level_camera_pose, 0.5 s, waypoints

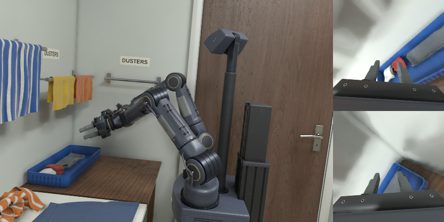R -373 349 1749, -83 48 29, 55 63 54, 44. L -384 351 1518, -91 39 -10, 26 76 59, 44. Base. Camera 552, 1 13 99, 100 -8 0
R407587687417548529555563554044 L404588629409539490526576559044 B500500500

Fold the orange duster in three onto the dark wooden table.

R411577689408505540520593532044 L406577624401507490503593536044
